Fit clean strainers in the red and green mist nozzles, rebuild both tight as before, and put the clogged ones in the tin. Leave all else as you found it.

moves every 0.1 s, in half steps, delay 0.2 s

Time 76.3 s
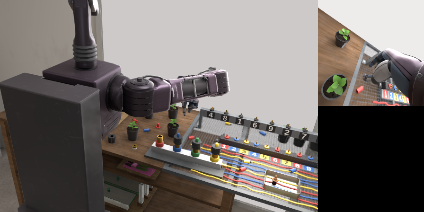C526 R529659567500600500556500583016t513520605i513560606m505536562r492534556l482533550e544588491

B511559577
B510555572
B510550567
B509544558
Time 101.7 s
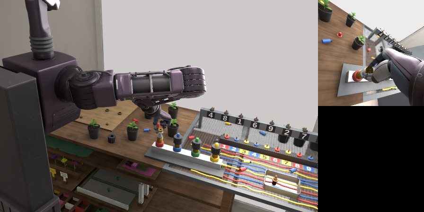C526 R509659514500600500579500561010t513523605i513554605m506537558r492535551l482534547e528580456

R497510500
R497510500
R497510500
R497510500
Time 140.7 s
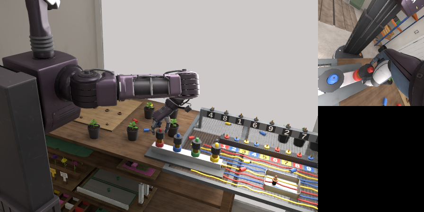C526 R509661514500600500412500453028t513511604i513568605m506537562r492533556l482533550e525586470

R499500499501500499500
hold
hold
Rt500505500i500495500
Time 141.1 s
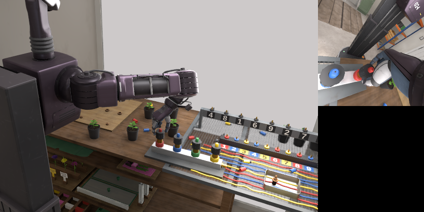C526 R509661514500600500413500451028t513511604i513568605m506537562r492533556l482533550e524586471

R497498500500502500500
Rt500505500i500495500
R499500499500504500500t500504500i500496500
Rt500504500i500496500
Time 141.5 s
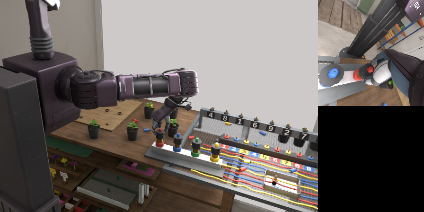C526 R509661514500600500412500452022t513515604i513563605m506537562r492533556l482533550e524586470

R496498499499508499500t500503500r500500499
R496498499499522499500t500508498i501491498m500500498r500500498l500500498e504492487
R497500500500542500500t501514497i502486497m500500497r500500497l501500498
R499500499501570499500t502515497
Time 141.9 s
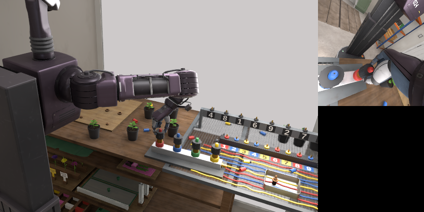C526 R509661514500600499409500459020t512516605i513561605m506537561r492533555l482533550e525586469

R499498499501592499500t502516497i501485497m500500497r500500498l501501498
R499498499501606499500r500500498
R497498500500608500500m500500497r500500498l500500498
R497500500500608500500r500500498l500500498
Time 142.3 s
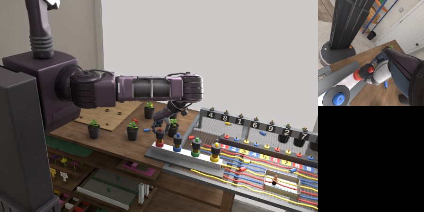C526 R509661514501600500402501518019t512518604i512561605m506537557r492533552l483533547e528586455

R497500500501604499500
R497500500501588499500t503515496m500500498r500500498l500500498
R497498500503570500500e498486462
R497500500500560500500
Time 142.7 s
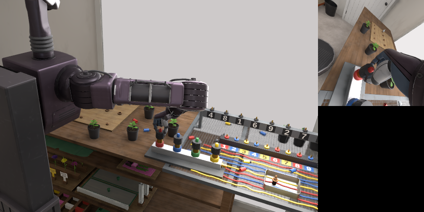C526 R509661514501600500442501581019t512518604i512561605m506537555r492533549l482533545e529583441

R496500499500558500500m500501498r500501499l500501499e498504476
R496500499500560500500
R496500499500562500500
R497500500500562500500
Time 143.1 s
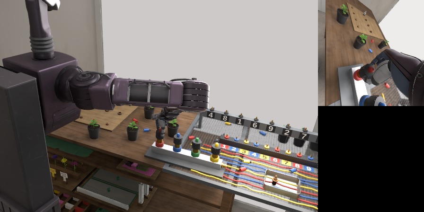C526 R509661514500600500475500597019t512518604i512561605m506538553r492534548l482534544e528584436

R499500499499576499500r500501499l500501499
R499500499499596499500
R499498501500608500500
R499498501501608499500e502526566
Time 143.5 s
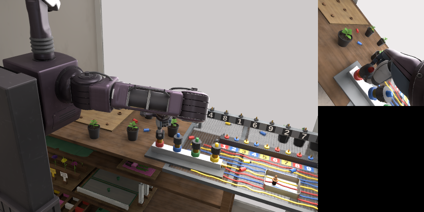C526 R509661514500600499528501596019t512518604i512561605m506538552r492535548l482535543e528590435

R497498500500594497500t503514497r499501499
R494500503499576499500e499478592
R493500501499564501500e495422616
R497500500497566500500
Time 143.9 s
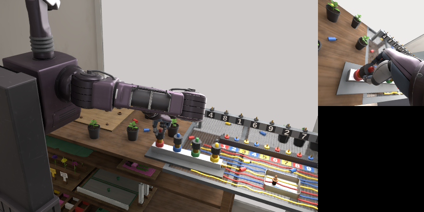C526 R508661514499600501581500559019t511518604i512562605m506538552r491536547l482535542e528592450

R499498499496584499500e453394647
R499498499497600497500e440418638
R501498499497608497500e440450609
R499498499496598499500e455472571
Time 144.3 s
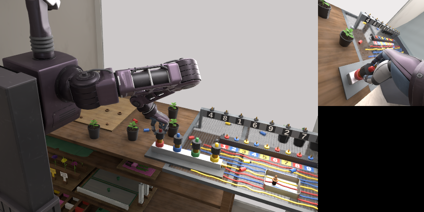C526 R509661514500600501600500498019t512519604i512562605m506538552r491536547l481535542e521573477

R499498499497560500500
hold
hold
hold
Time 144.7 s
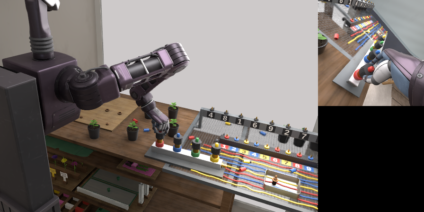C526 R509661514500600500593500463019t513518604i512561605m506538552r491536547l481535542e515570486

Rt501513497i502486496e493490507
R497498500500498500500t500506499i501494499
R497498500500496500500t500499500i500501500
R497498500500490500500t500498500i500503500
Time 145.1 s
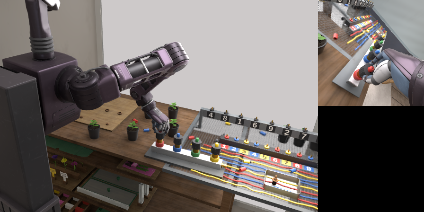C526 R509661514500600500593500464020t513517604i512562605m506538552r491536547l481535542e514569487

R497498500500468500500t500496500i500504500e500490497
R497498500500444500500t500494500i501506500m500499503r500500501l500500501e510492482
R496500499500420500500i501504500m500499505r500498505l501498505e529506453
R497500497500406500500t499498500m500500505r500499504l500499503e547524420
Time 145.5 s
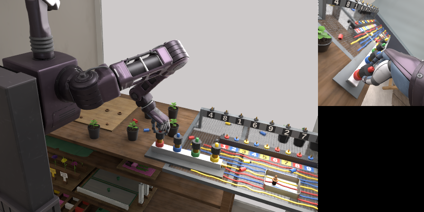C526 R509661514500600500600500491027t513512604i512567605m506537554r491536547l481535543e515567486

R499498499500398500500m500500505r500500504l501498504e553530398
R497498500500396500500m500500505r500500504l500499503e550528384
R497498500500394500500r500499504l501499503e540528374
R497500500501394501500i500499500
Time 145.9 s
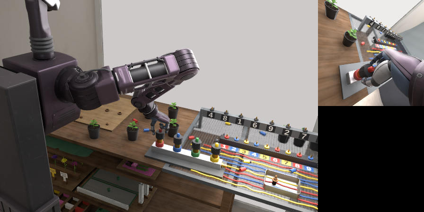C526 R509661514500600499586500552029t512511604i513568605m506537560r491535553l482533548e525572467

R499500499501396501500l500500501
R499500499501398501500l500500501
R499498501501414501500
R499498501501434501500
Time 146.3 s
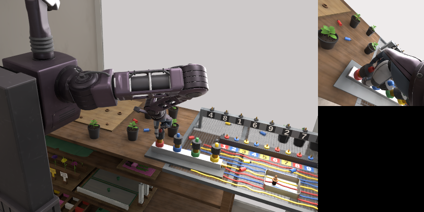C526 R509661514500600499528501596028t512511604i513567605m506537562r491534555l482533550e528576445

R499498501500444500500
R499500501500446500500
R499500501500452500500
R499500501500456500500e500502506
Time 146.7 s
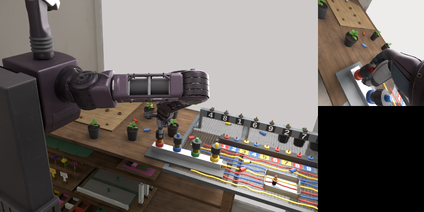C526 R509661514500600499480501598028t512511604i513567605m506537562r491534555l482533550e528576441

R499500501501456499500
R496500501500456500500e503534489
R497498500500448500500
R497498497500426500500
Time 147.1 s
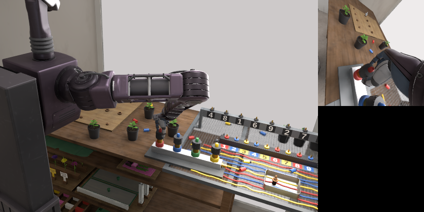C526 R509661514501600500455501589028t512511604i513567605m506537562r491534555l482533550e528579441

R497498500500406500500
R496498501501394501500e498540557
R496500501501394501500
R497500500500394500500e491514581
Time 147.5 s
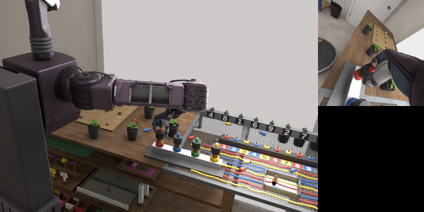C526 R509661514501600500412501547028t512511604i513567605m506537562r491534555l482533550e529587447

R497500500499392499500e487502591
R496498501499394499500e481486594
R497498500499406499500e478472588
R500496500499444499500
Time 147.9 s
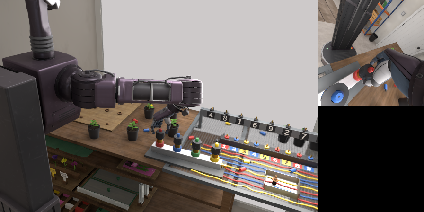C526 R508661514500600500403500475028t512511604i513567605m506537562r491534555l482533550e526589464

R500498497
hold
hold
Rt500502500i500498500
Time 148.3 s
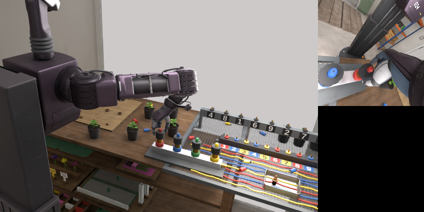C526 R509661514500600500412500452028t512511604i513567605m506537562r491534555l482533550e524586471

Rt500505500i500495500
R497500500500502500500
R497500500500504500500t500505500i500495500
R499500499500504500500t500504500i500495500
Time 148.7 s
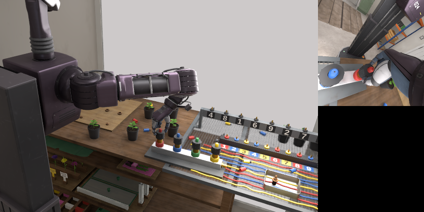C526 R509661514500600500412500452023t512515604i513563605m506537562r491534555l482533550e524586471

R499498499500508500500t500502500i500497500
R497498500500522500500t501508499i501492499m500500499r500500499l500501499
R497500500501542499500t502513497i502486496m500500497r500500497l501500498e511494472
R499500499501570499500t502515497i501485496l501500498
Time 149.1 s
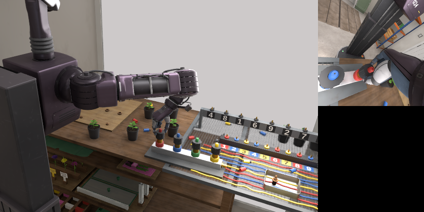C526 R509661514500600500409500459021t512516605i513562606m506537562r491534555l482533550e525586469

R497500497500594500500t503516496i501484496m500500497l501500498
R497498497500604500500t503516497m500500497r500500498l501500498
R497498497500608500500r500500498
R497500497501608499500m500500497r500500498l500500498
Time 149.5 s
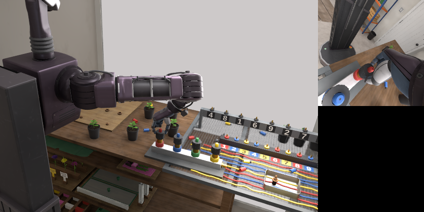C526 R509661514501600500401501517019t511517604i512561605m506537558r491534552l483533547e528585456

R497500497501606499500e504500417
R497500497500592500500m500500498r500500498l500500498e501502434
R496498499501574501500t504515497m500500498r500501498
R496500499501562501500e500494472
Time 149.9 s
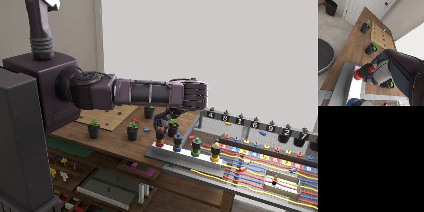C526 R509661514501600499438501578019t511518604i512561605m506537555r492533550l482533545e528585441

R496500499500562500500
R493500499500564500500
R493500499501564499500m500501499r500501499l500501499
R496500499501568499500e493554470
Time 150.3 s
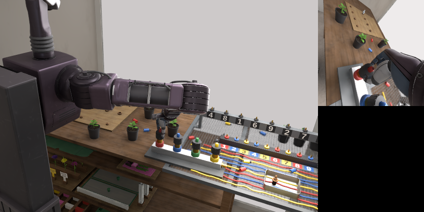C526 R509661514500600499478501597019t511517604i512561605m506537553r492534549l482533544e528584436

R497500500500584497500
R497498500500598497500
R496498501501606499500
R496498501503600500500r500501499l500501500
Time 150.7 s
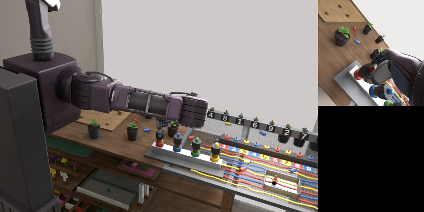C526 R509661514500600499534501594019t511518604i512561605m506538552r492535548l482534543e527594435

R496498501501580499500e499514566
R494500503501556499500e502478569
R494500503499542499500e502432586
R496498501499540499500e497414595
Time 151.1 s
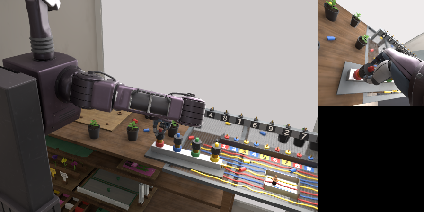C526 R509661514499600500580500561019t511518604i512561605m506538552r492536547l482535543e528596447

R497498500499542499500
R497500500499560499500e468418612
R497498500499584499500e449414632
R499498501497602497500e442434619
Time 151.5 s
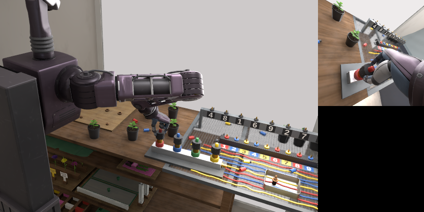C526 R509662514499600501595501532019t511519604i512562605m506538552r492536547l482535543e526580467

R499498501499606499500e448466587
R499498501499580499500e467484554
R499498501499538499500
hold
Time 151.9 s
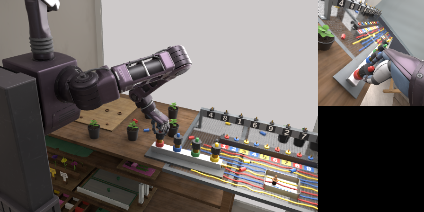C526 R509661514500600500594500466019t512518604i512562605m506538552r492536547l482535543e516571485

R497498500
hold
Rt502510498i502489498
Rt500502500i500497500e496496504
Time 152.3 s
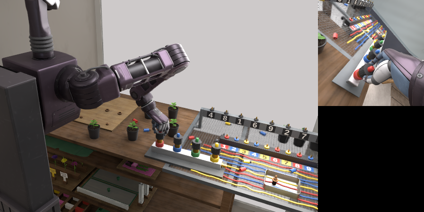C526 R509661514500600500593500463019t512518604i512561605m506538552r492536547l482535543e515571486

R499498501501498499500t500498500i500501500e493490507
R499498501501496499500t500497500i500503500e490484507
R497500500500486500500t500494500i500506500m500500501r500500501l500500501e493484504
R497498500500464500500t501495500i501506500m500499504r500500503
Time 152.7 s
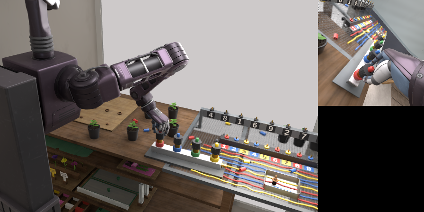C526 R509661514501600500594500465024t512515605i512564605m506538552r492536547l482535543e514569488

R499498499500438500500t501497500i501503500m500499505r500499503l501498505e520498469
R499500499500416500500m500500505r500498505l500499503e540516439
R497500497500402500500i500499500m499500505r500499503e550524418
R497498497500396500500m499500504r500501503l500500501e551528396
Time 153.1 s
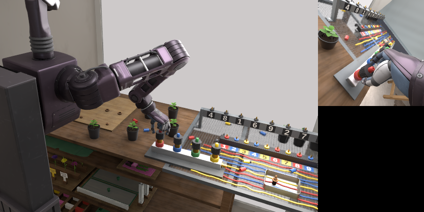C526 R509661514500600500600500503029t512511605i513568606m506537557r492535551l482533547e518569482

R496500499500394500500m500499503r500500503l501499503e548530379
R496500501501394501500r500500502l500500501e540536365
R497498500501396501500m500500501l500500501e526540365
R499498499500394500500r500499501l500500501e516538370
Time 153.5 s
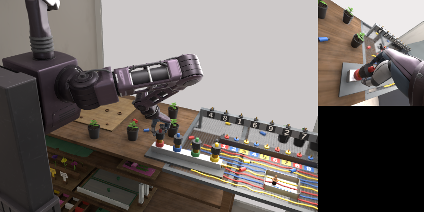C526 R508661514500600499565501576029t512511605i512568606m505536562r492534555l482533549e527574459

R500498500501400499500e505528404
R500500500503418500500e500508446
R499500501501436501500e498492482
R499500501499444501500e499484501
